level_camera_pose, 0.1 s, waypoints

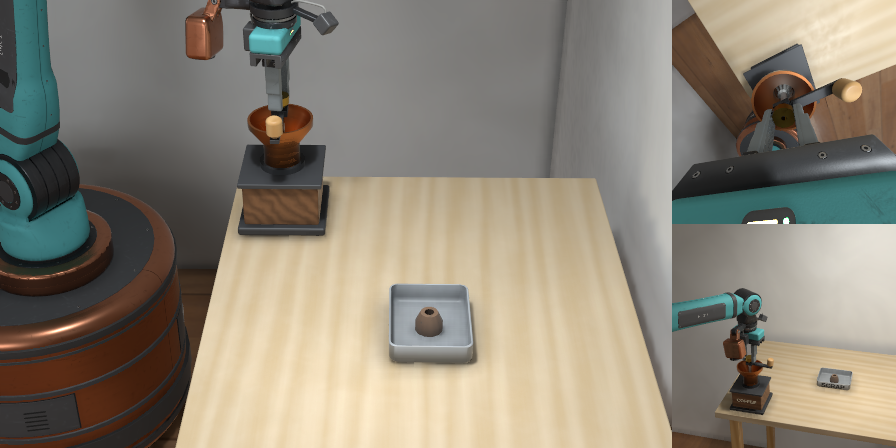R -100 732 1491, 0 100 0, -24 0 -97, 27. Camera 939, -1 54 84, 100 2 0
R475683623500600500476500403027

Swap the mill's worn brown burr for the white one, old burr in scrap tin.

R475683623501600500477500403038
